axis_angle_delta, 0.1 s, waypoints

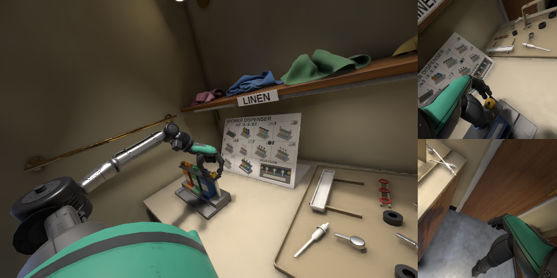R 447 -217 94, 0 0 -100, 100 1 0, 96, tips 15 -12 123, 21 106 124, 4 106 125, -13 107 122, -28 104 102. L 339 609 151, 0 0 -100, -98 22 0, 31, tips 15 -23 124, 24 -70 125, 7 -69 125, -10 -42 58, -21 -40 52. Base. Head 67 9. Camera 176 86 439, 32 91 -27, 88 -39 -27

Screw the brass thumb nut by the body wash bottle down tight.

right position: 0.0 0.0 0.0; rotation: 0.01 -0.01 -1.00 0.5
left position: 0.0 -0.1 0.0; rotation: -0.02 0.00 1.00 38.5; gripper: 3.4; thumb: 0.0 0.2 0.0; index: 0.0 0.0 0.0; middle: 0.0 -0.2 0.0; ring: 0.0 0.1 0.5; little: 0.0 0.1 0.3
base: 0.0 0.0 0.1
head: -0.7 0.5
